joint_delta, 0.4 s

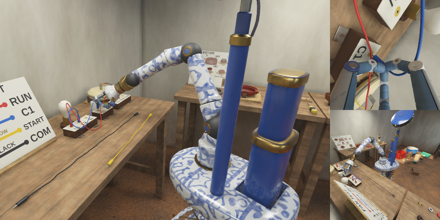R joints 19 33 38 99 52 6 -79, 691 192 87, 67 47 -58, 48 32 82, 0, tips 0 -8 130, 8 2 134, -8 2 134. Torso joints 358. Base. Camera -370 763 542, 64 -66 -39, -71 -70 3

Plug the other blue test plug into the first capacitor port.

R507513511499498490492499t500506496i483493487m517493487 B500500500
